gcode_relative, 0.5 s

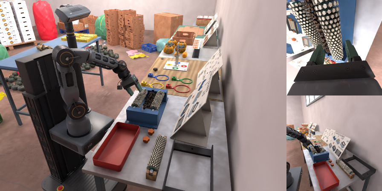R 290 304 121, 53 13 -84, -81 -20 -55, 60. Base. Camera 907 -654 757, -44 74 -51, 87 50 -1

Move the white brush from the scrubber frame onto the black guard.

G91 G1 X17.0 Y6.7 Z-26.6
